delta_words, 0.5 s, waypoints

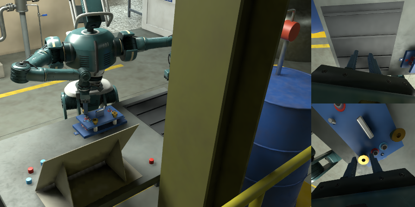R -322 953 1539, 0 100 -1, 25 -1 -97, 38. L 151 872 1677, 0 100 1, -92 0 -39, 30. Base. Camera 1041, 3 50 87, 100 -6 0

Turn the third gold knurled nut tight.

R right 0 cw 31 close 13 L right 0 B500500500
